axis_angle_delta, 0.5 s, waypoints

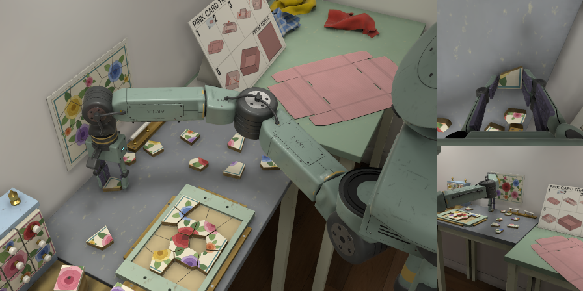R 857 13 25, 0 0 -100, 98 20 0, 46. Base. Camera 176 680 976, 36 -65 -67, -88 -48 -1

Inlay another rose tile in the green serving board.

position: -0.1 0.1 1.7; rotation: 0.00 0.02 1.00 0.5; gripper: 4.0
base: 0.0 0.0 0.0
